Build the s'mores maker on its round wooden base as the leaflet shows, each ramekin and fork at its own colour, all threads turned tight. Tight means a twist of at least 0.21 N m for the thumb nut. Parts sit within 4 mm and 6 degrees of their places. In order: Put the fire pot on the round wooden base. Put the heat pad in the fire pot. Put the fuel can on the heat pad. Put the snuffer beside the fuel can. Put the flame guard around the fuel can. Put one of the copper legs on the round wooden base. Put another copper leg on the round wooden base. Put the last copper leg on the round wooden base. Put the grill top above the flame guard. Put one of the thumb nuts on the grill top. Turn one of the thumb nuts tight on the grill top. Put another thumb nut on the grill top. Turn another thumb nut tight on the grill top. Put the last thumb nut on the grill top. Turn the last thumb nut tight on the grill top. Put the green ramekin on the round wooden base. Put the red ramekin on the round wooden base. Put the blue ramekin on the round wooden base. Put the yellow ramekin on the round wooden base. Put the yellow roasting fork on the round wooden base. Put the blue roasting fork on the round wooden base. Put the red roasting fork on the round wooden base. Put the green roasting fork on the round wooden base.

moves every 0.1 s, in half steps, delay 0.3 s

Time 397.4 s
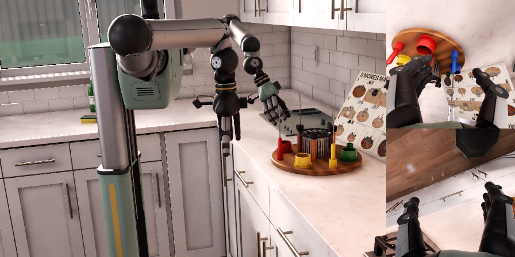C515 R523599564500600500516500599126t500425645i523574647m500574647r477574647e465517520 L586613690543586472549504587080t500554645i523457647m500456647r477456647e543527778

L576504600502490500500t500490500i500512500m500512500r500512500e474508522
L574504597502490500500t500490500i500505500m500507500r500506500e482500514
L576504598502488500500t500490500i500505500m500506500r500506500e492502506
L579504596502488500500t500489500m500504500r500504500e502504499
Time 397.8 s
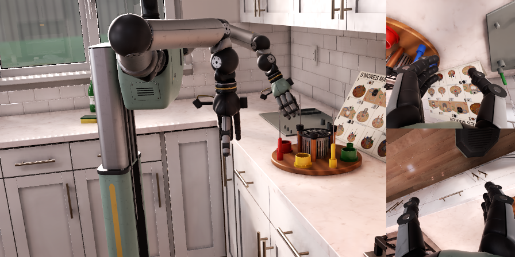C515 R523598564500600500516500599126t500425645i523574647m500574647r477574647e465517520 L603614713544587476543504590057t500544645i523471647m500469647r477469647e532531789

L580504591500488500500t500488500e513502491
L583504587500486498500t500497499i500502499m500503499r500503499e523502483
L581506580500486498500t500489497i500506498m500507498r500506498e531504477
L580506568502486500500t500497500i500501500m500501500r500501500e542502465
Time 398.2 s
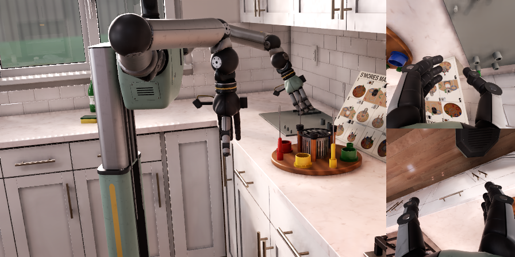C515 R523599564500600500516500599126t500425645i523574647m500574647r477574647e465517520 L621615734544587480535503594039t500533645i523477647m500476647r477477647e530532791

L581504556502486500500t500498500e551504455
L580502533500486498500t500493499i500502500m500502500r500502500e558504444
L577502513500486498500t500498500i500498500m500498500r500498500
L567502490502488500500
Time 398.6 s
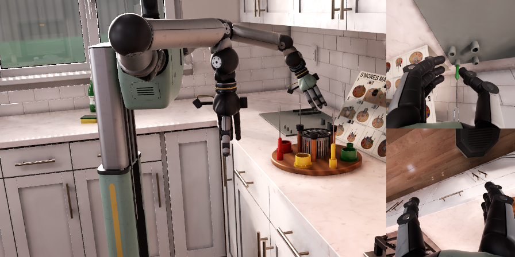C515 R523598564500600500516500599126t500425645i523574647m500574647r477574647e465517520 L639617751546588485525503597027t500525644i523480646m500480646r477480646e536532786

L554500475502490500500
L530498479
L506498493
hold
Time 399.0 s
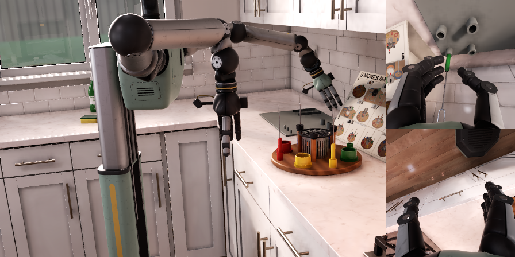C515 R523598564500600500516500599126t500425645i523574647m500574647r477574647e465517520 L656618752546588489516503599027t500523644i523478646m500478647r477478646e548534773

hold
L506514500
L516530496
L518536494
